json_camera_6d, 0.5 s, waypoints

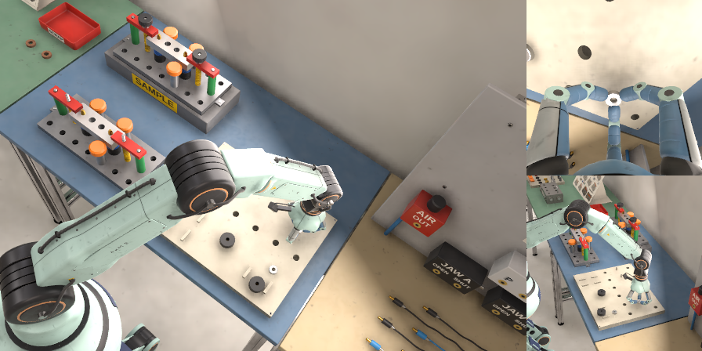R 96 148 1249, -15 49 86, 56 -67 48, 19, tips 0 -18 132, 15 9 132, -15 8 132. Base. Camera 1149, 16 -49 -86
{"arm": {"position": [0.096, 0.148, 1.249], "rotation": [-0.813, -0.555, 0.174, 0.562, -0.673, 0.480], "gripper": 0.019, "thumb": [0.000, -0.018, 0.132], "index": [0.015, 0.009, 0.132], "middle": [-0.015, 0.008, 0.132]}, "base": [0.000, 0.000, 0.000]}

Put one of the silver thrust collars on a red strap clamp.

{"arm": {"position": [-0.034, 0.053, 1.217], "rotation": [-0.813, -0.556, 0.171, 0.562, -0.672, 0.483], "gripper": 0.004, "thumb": [0.000, -0.016, 0.131], "index": [0.011, 0.007, 0.130], "middle": [-0.011, 0.007, 0.130]}, "base": [0.000, 0.000, 0.000]}
